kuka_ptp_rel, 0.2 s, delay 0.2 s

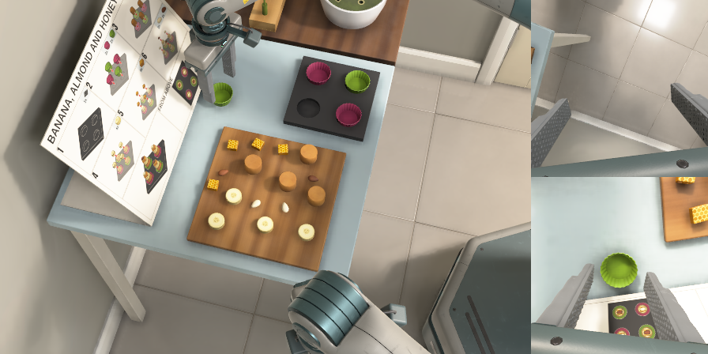R joints 98 53 -112 61 -78 79 -126, 689 -560 57, 0 0 -100, 74 67 0, 64. L joints 106 18 -92 73 104 -98 56, 688 78 260, 0 0 -100, 0 100 0, 128. Torso joints 596. Base. Camera 802 283 1307, -10 -44 -89, -96 27 -2

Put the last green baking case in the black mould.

R: PTP_REL {A1 -1.38, A2 -0.12, A3 0.06, A4 -0.40, A5 -0.09, A6 -1.23, A7 -0.23}
L: PTP_REL {A1 -0.02, A2 -0.04, A3 -0.01, A4 -0.09, A5 -0.01, A6 -0.01, A7 -0.05}
